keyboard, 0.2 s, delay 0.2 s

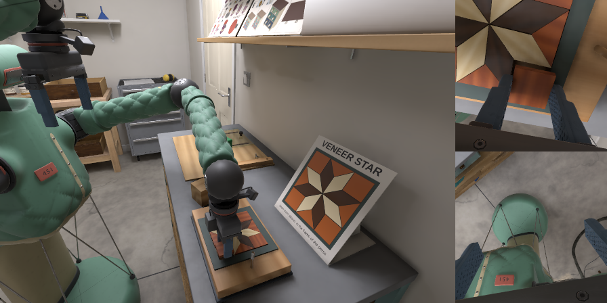R -344 143 470, 0 100 0, -2 0 -100, 110. L -7 484 404, 0 100 0, 34 0 -94, 40. Camera 553, 0 45 89, 100 0 0

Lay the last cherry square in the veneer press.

L> f6 x10
